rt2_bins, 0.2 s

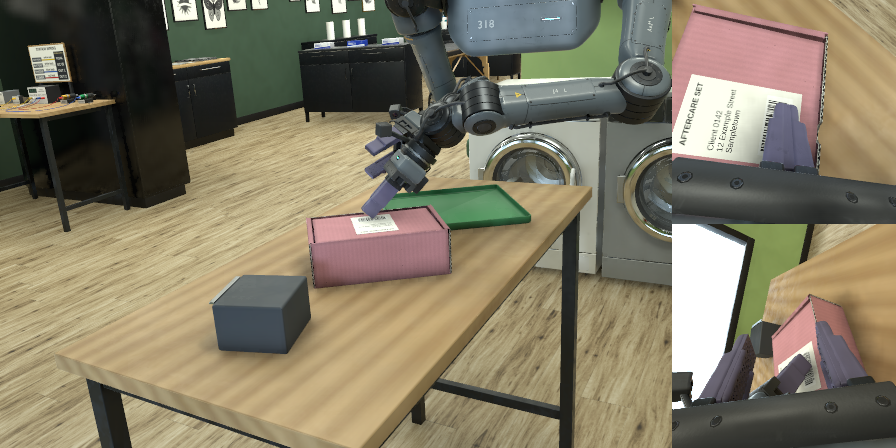R 361 -272 178, 69 -65 -32, -57 -23 -79, 60. L 447 -261 101, 27 -66 -71, -93 -37 0, 0. Base. Camera 1614 70 460, -90 -31 -30, -30 95 -9

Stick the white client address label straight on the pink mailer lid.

0 128 128 128 128 128 128 91 128 128 127 128 128 128 254 128 128 128
